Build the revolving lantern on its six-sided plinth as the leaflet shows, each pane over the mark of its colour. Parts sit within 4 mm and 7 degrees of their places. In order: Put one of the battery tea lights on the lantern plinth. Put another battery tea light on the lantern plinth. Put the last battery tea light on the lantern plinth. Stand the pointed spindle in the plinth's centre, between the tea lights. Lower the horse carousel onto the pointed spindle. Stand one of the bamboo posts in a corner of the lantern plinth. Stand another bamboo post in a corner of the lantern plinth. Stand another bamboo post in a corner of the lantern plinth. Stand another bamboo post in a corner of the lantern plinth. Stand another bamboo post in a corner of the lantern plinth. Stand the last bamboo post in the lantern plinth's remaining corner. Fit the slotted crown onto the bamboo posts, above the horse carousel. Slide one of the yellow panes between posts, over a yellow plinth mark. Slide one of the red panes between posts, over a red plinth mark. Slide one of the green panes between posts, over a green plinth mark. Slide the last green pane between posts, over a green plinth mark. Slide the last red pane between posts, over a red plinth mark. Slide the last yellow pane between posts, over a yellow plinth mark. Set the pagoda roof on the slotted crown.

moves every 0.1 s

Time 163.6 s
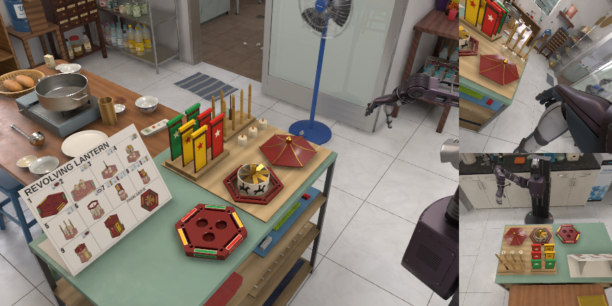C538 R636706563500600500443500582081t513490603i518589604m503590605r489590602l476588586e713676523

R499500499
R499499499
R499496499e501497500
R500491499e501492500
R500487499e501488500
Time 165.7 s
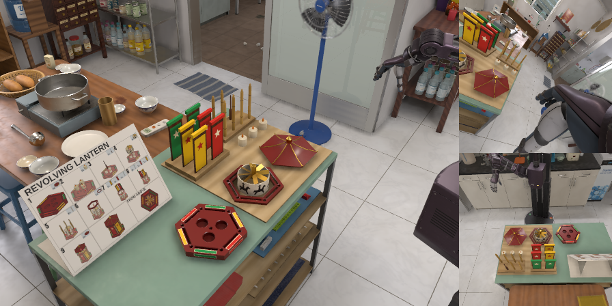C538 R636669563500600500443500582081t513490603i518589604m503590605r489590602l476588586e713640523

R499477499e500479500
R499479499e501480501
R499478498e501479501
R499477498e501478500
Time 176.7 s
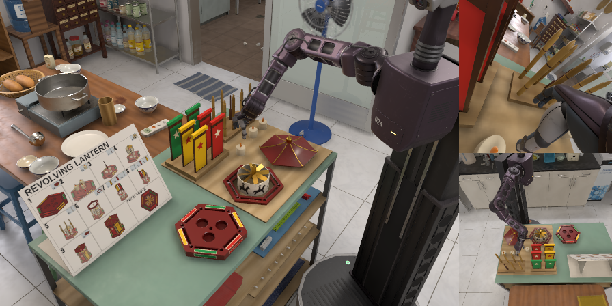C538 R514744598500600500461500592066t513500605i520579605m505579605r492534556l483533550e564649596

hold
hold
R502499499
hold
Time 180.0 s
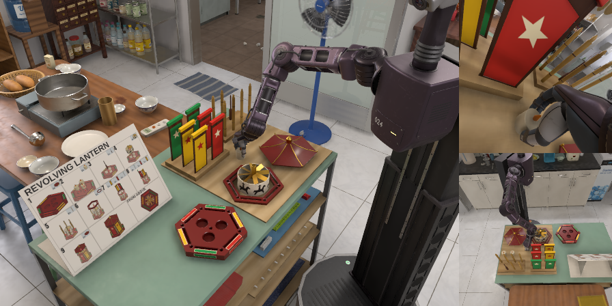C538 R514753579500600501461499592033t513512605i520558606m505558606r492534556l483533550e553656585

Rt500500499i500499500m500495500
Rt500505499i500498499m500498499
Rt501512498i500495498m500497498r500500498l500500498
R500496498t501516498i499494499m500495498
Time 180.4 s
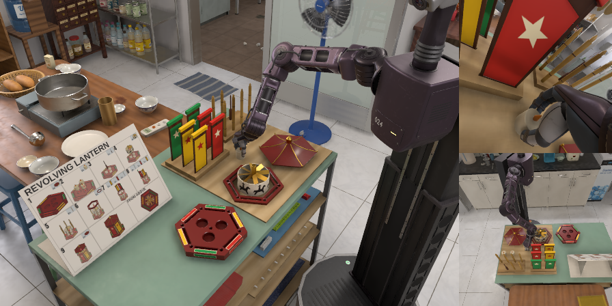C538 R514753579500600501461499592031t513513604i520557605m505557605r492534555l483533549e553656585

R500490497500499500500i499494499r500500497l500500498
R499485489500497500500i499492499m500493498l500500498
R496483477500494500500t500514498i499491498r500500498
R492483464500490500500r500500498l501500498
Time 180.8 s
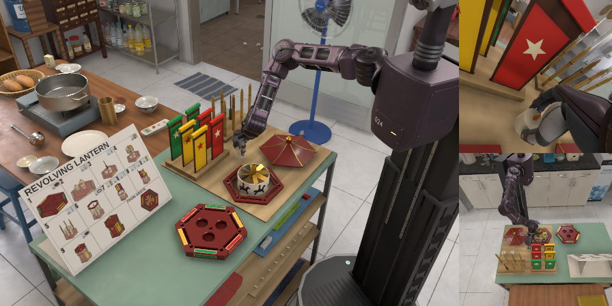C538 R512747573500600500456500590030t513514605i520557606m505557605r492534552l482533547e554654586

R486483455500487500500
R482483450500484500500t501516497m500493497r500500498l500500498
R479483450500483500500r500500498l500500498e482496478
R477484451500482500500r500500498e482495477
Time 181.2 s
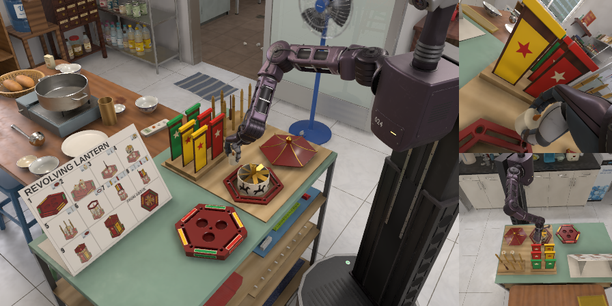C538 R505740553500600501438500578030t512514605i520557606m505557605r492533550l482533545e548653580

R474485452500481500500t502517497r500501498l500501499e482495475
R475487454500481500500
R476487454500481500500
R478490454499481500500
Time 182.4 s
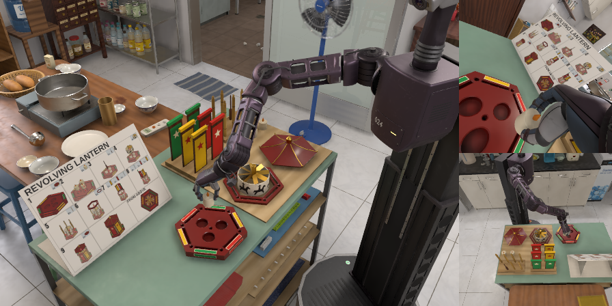C538 R484737494500600500400500509030t513514605i520557606m505557605r491535547l482535543e534655544

R501512447500484501500
R502514452500486501500
R503514459500489500500
R503514469499492500500
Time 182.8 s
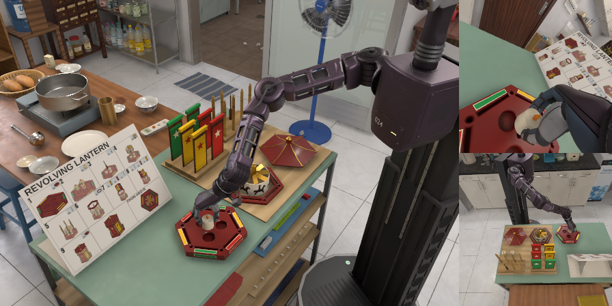C538 R484743476501600501400501491030t513514605i520557606m505557605r491535547l482535543e534660529

R503511480499495501500
R503508489500497501500e503505488
hold
R501501499
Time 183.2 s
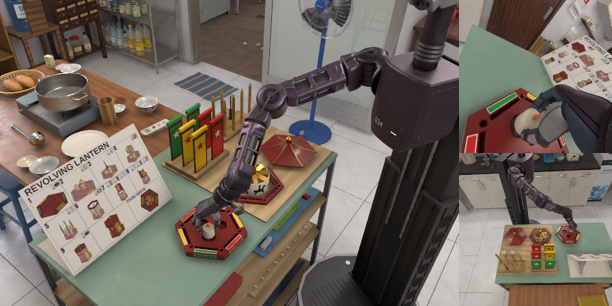C538 R485746471500600500401500487030t513514605i520557606m505557605r491535547l482535543e536663523

hold
R501499500
R501499499
R501501499499500500500
R501504499498500500500
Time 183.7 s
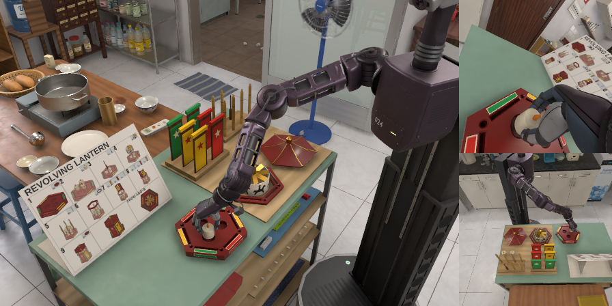C538 R485746471500600500401500487030t513514605i520557606m505557605r491535547l482535543e536663523

R501505500497500501500
R501506500
R502506500
R502505500
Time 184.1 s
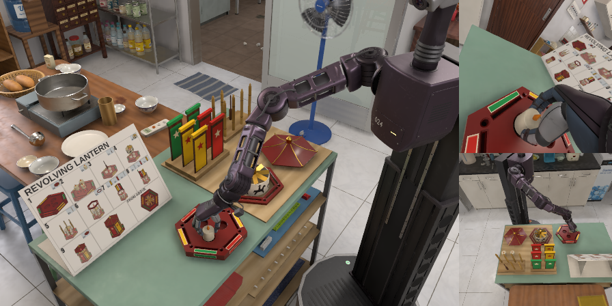C538 R485749472499600497401499487030t513514605i520557606m505557605r491535547l482535543e536666524

R501505500499500500500
R501505499
R501506499
R501505499
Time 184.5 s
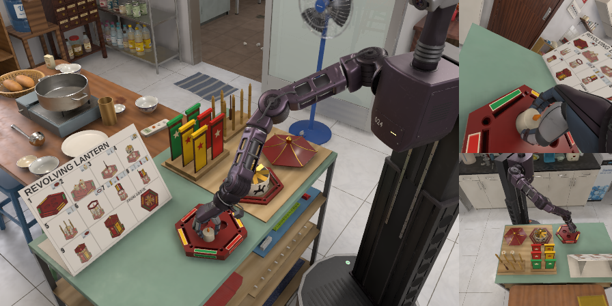C538 R485751472499600496401499487030t513514605i520557606m505557605r491535547l482535543e537668523

R501505500
hold
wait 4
Rt501508499i499495499m500497499
R501499499t501500500i500499500m500499500
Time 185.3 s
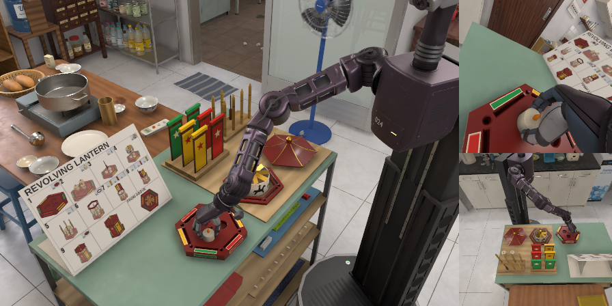C538 R485752472499600496401499487030t513514605i520557606m505557605r491535547l482535543e538669523

Rt500498500i500502500m500502500
R501498499t500496500i500504500m500504500
R501492499t500491500i500515500m500513500r500500501l500500501
R500486500t500484499i500521499m500521500l500499503
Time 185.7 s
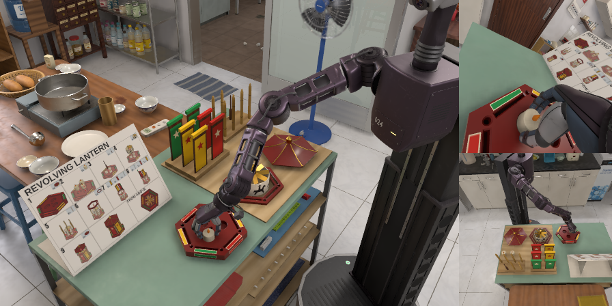C538 R485751472499600496401499487042t513508605i520563606m505563605r491535548l482535543e537668523

R501483501t500491500i500516499m500516500r500499505
R502483504500501500500r500499504l501498504
R505485513500503500500l500500503e494485517
R507487525500505500500m500501500r500500502e494485526
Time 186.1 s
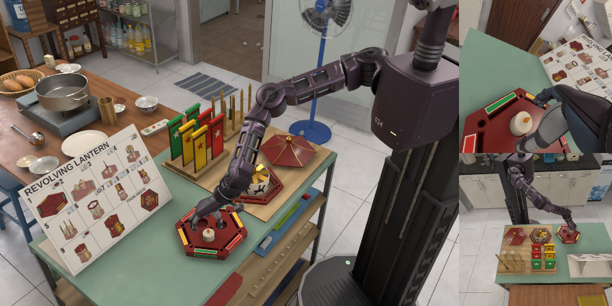C538 R485745474499600496401499489067t513499605i520579605m505578605r491534552l482533547e535663528

R510488539500508500500l500500501e495485537
R513488549500512500500r500500502e498486545
R515488555501514500500l501500501e501487547
R516489556501515499500r500500502e505489547
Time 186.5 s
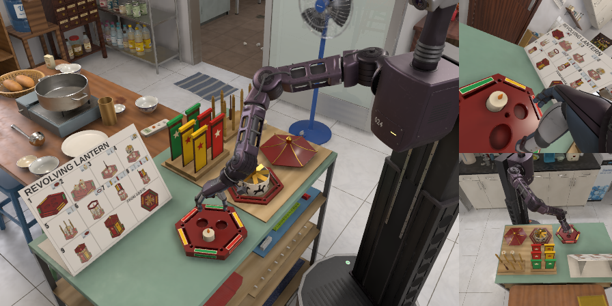C538 R489740492498600496400498503067t513499605i520579605m505579605r491534554l482533549e534657544

R516490557501516499500l500500501e508490545
R516491557501517499500e511491544
R516493557501518500500e513493541
R517495557501519500500l501499500e515494539
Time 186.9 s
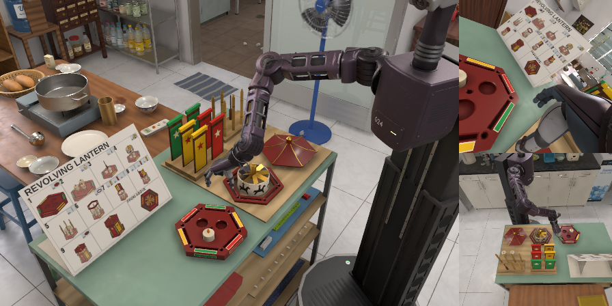C538 R495737515498600497403499526067t513499605i520579605m505579605r491534555l482533550e538654562

R518496557501520499500e517493538
R519497556501520499500e518495535
R519499555501520499500e520495534
R520500556500520500500e522495533
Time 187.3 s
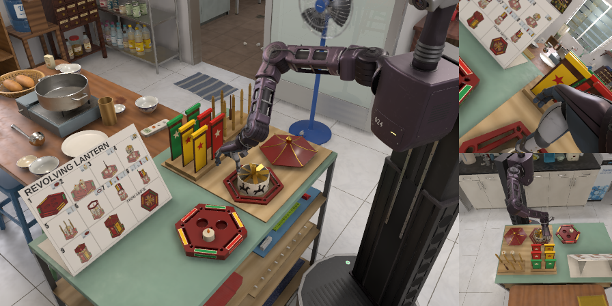C538 R502736538498600499414499552067t513499605i520579605m505579605r491534555l482533550e545652576

R520502556500520500500
R520503556501520499500
R520504555501520499500
R520504556501520499500
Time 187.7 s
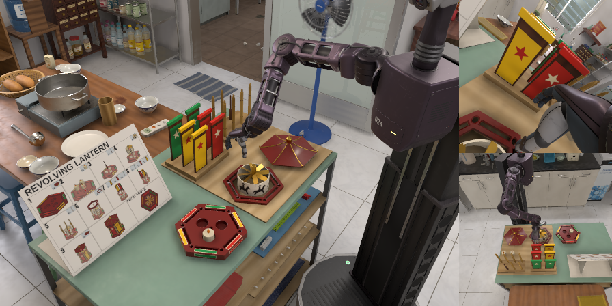C538 R510737561499600499432500573067t513499605i520579605m505579605r491534555l482533550e555650588

R520504555501519500500
R520504555501518500500
R520504556500518500500
R519503556500517499500
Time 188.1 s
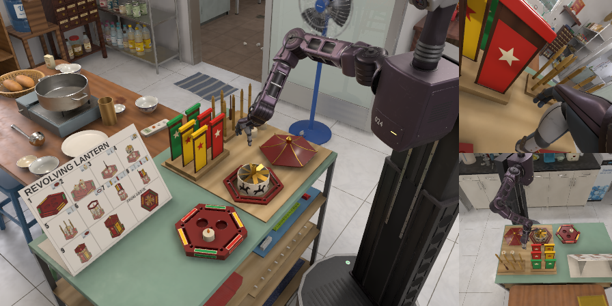C538 R518739584499600500453500588067t513499605i520579605m505579605r491534555l482533550e565648597

R519503555500515499500
R518504553501514499500
R516505548501512500500
R513506539500509500500
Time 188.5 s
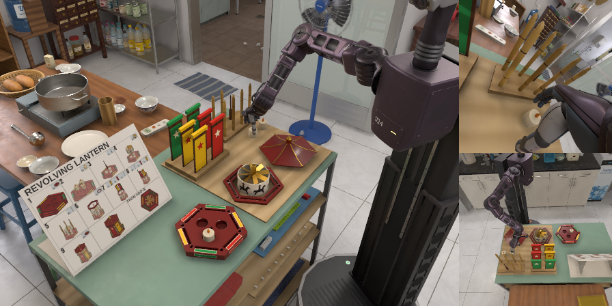C538 R525741605500600500472500596067t513499605i520579605m505579605r491534555l482533550e573646602

R510506528500506500500
R506506517501504500500
R503504508
hold
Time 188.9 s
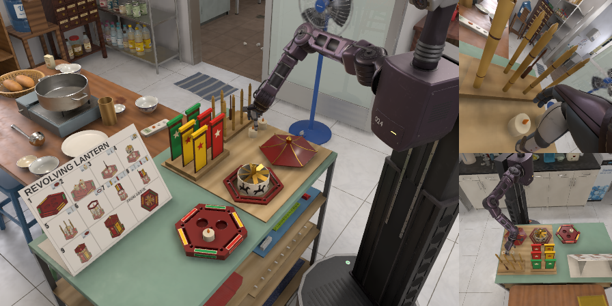C538 R528743614500600500478500598067t513499605i520579605m505579605r491534555l482533550e574646602

hold
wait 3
R500500498
hold
hold
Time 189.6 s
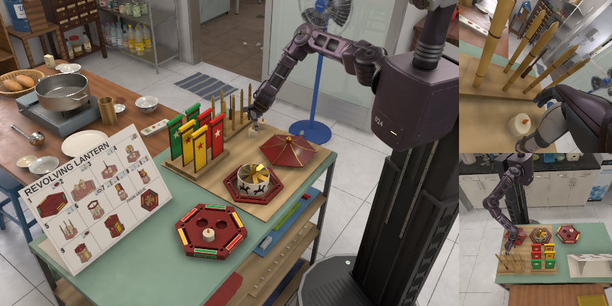C538 R528744614500600500478500597067t513499605i520579605m505579605r491534555l482533550e574646602

R500499499
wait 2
R500504499t500504500i500494500m500495500
R500510499499501499500
R500515499i500494500m500495500
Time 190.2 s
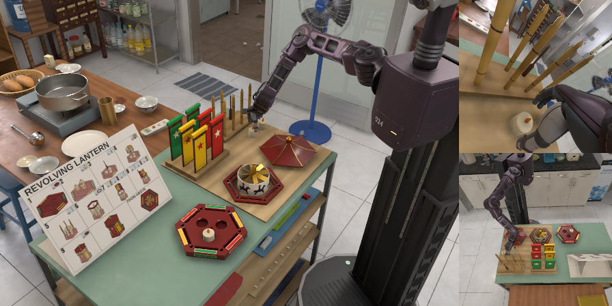C538 R528746614500600499478501598059t513503605i520574605m505574605r491534555l482533550e572647601

R499517499t499504500i500494500m500495500
R500515499i500494500m500495500
R500512499t500504500i500494500m500495500
R501506499t500504500i500495500m500495500
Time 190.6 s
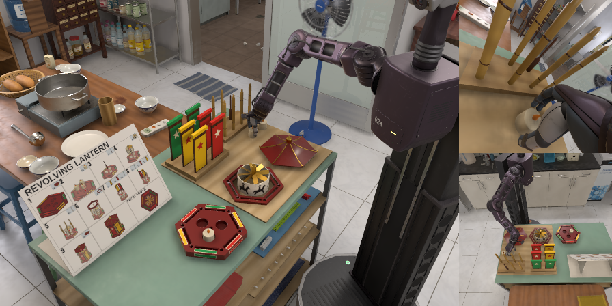C538 R528752614501600499478501598048t513507605i520566605m505568605r491534555l482533550e568651599

Ri500495500m500495500
Rt500504500i500495500m500495500
Rt500504500i500495500m500495500
Rt500504500i500496500m500495500
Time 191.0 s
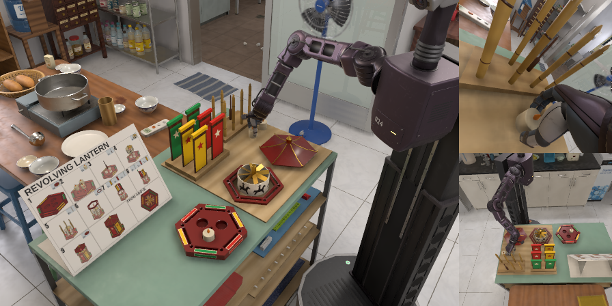C538 R528752614501600499479501598037t513511605i520560605m505562605r491534555l482533550e568651598

Rt500505500i500496500m500495500
Rt500505500i500496500m500495500
Rt500502500i500495500m500495500
Rt500504499i500499500m500498499
Rt501511498i499497499m500497498r500500499l500500499
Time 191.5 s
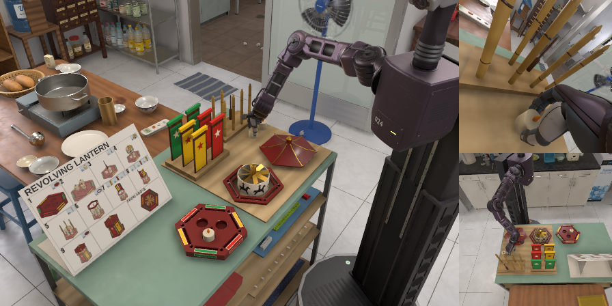C538 R528752614501600499479501598032t512513605i520557606m505558606r491534555l482533550e568651598

Rt501517497i499495499m500495498r500500497l500500498
R500497498t501516497i499493498m500493498l501500498
R500493496t501516497i499491498m499491497r500500498l501500498
R498490489500498500500r500500498l501500498
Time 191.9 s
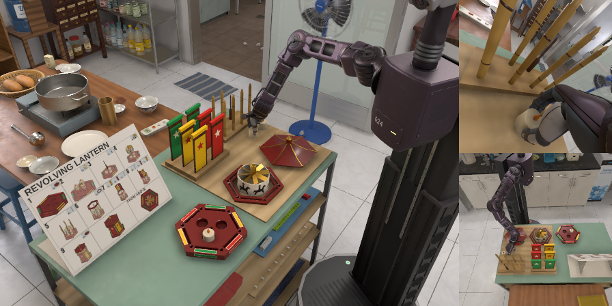C538 R528751613501600499479501598030t512515604i520558605m505558605r492534553l483533547e569650599

R494489477500496500500r500500498l500500498
R490489464500493500500r500500498l500500498
R486490453500490500500
R483490447500488500500r500500498l500501498
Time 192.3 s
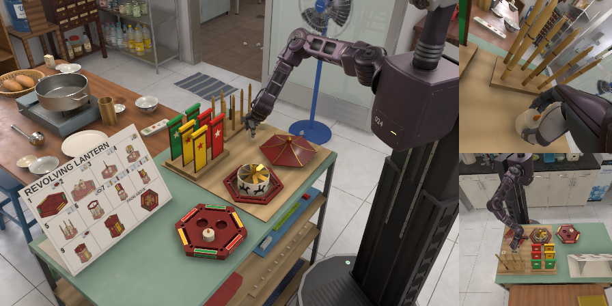C538 R524747601501600499470501595030t512515604i520557605m505558605r492533550l482533545e568650598

R482491444500486500500
R481491443500485500500
R480492444500485500500r500501499l500501499
R477492444500484501500
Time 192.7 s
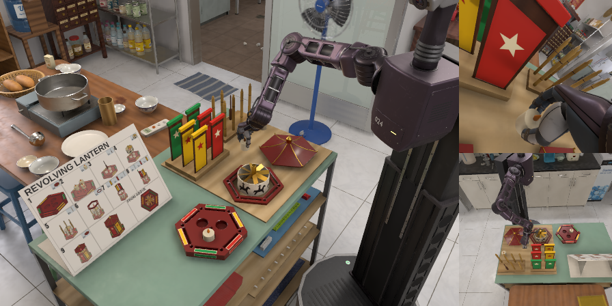C538 R516744578501600500451501587030t512515604i520557605m505558605r492534549l482534544e561652593

R476492446500483501500
R475492446500483500500
R474493447500482500500r500501499e477505474
R472494447500482500500e477503472
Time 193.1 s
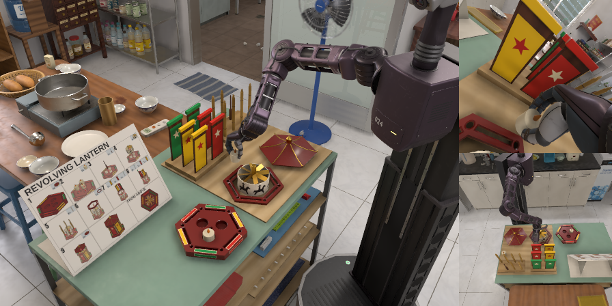C538 R506741557501600500432500573030t512515604i520557605m505558605r492535548l482535543e552655584

R472495448500482500500e478502471
R472496448500482500500e479503469
R473497448499482501500e481504468
R474497446499482501500
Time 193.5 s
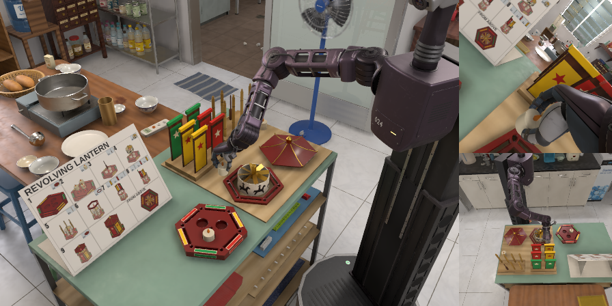C538 R494739536501600500416500554030t512515604i520557605m505558605r492535547l482535543e543656571

R476498445500483501500
R478500444500484500500
R481502444500485500500
R484504443500485500500e489506456
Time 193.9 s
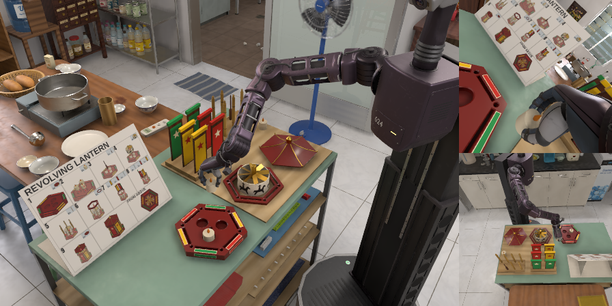C538 R485740514501600500406501534030t512515604i520557605m505558605r492535547l482535543e537659555

R487505444500486501500
R490506447499488501500
R493507454499491501500
R496509465500493501500
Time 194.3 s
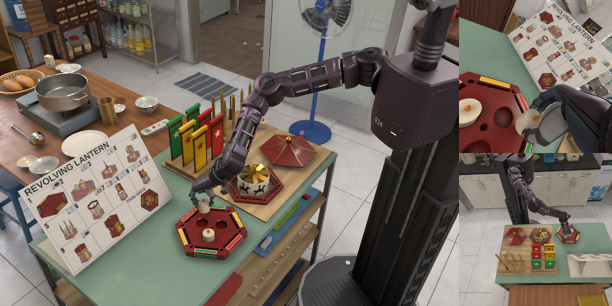C538 R480743493501600500402501517030t512515604i520557605m505558605r492535547l482535543e535663538

R497509476500495501500
R499507487
hold
R501500498
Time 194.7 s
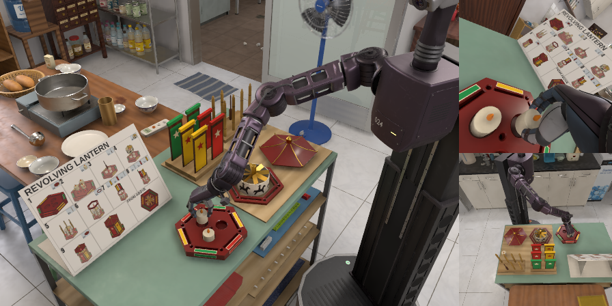C538 R479746486500600500401500513030t512515604i520557605m505558605r492535547l482535543e536666531

hold
hold
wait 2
R502499500m501492498r499501499l500501500
R502498501
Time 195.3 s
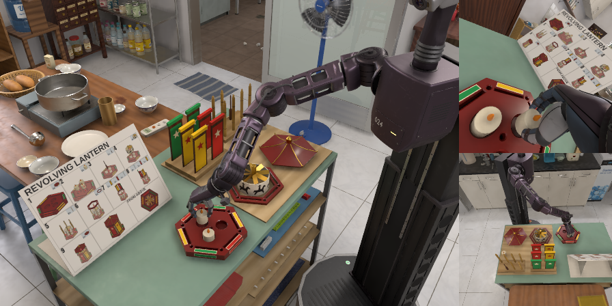C538 R479746487500600500401500513030t512515604i520557605m505558605r491536547l482535543e536666531

hold
R501499500
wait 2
R501500499
R501502499
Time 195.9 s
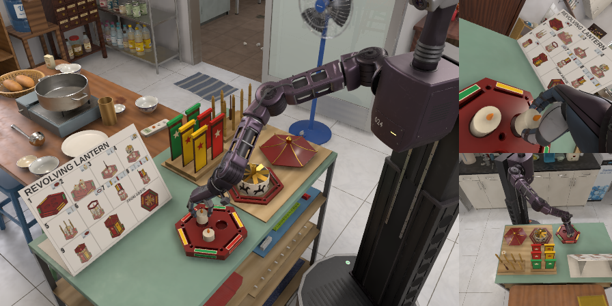C538 R479745487500600500401500513030t512515604i520557605m506558606r491536547l481536543e536666532

R501505499499499501500
R501506499
R501506500
R501505499
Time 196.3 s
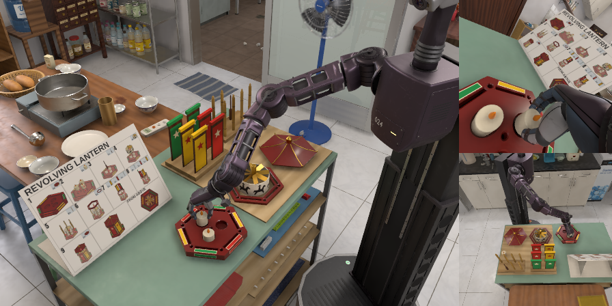C538 R479748486499600499401499512030t512515604i520557605m506558606r491536547l481536543e537668531

R501505500
R501505500
R502505500
R502505499
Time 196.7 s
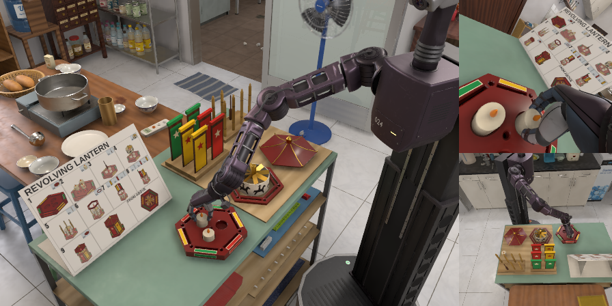C538 R479750487499600499401499512030t512515604i520557605m506558606r491536547l481536543e537669530

R501506499
R501505499
hold
hold
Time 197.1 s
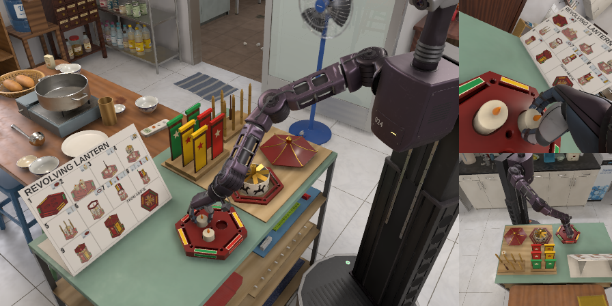C538 R479752486499600499401499512030t512515604i520557605m506558606r491536547l481536543e538671529

Rt501511498i499494498m499494498
R501499500t500503500i500498500m500498500
Rt500499500i500501500m500501500e498496499
R502498500t500497500i500504500m500504500
R502492499t500495500i500507500m500507500r500500501
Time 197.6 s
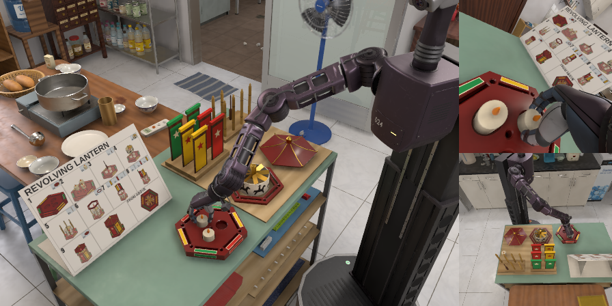C538 R479752486499600499401499512034t512513605i521559605m506560606r491536547l481536543e537670529

R501486500t500484499i500520499m500520499l500500502
R501483500t500488500i500518500r500498505l501498504
R502483502i499512500r500499503l501498505
R505485511500502500500m500503500r501498504
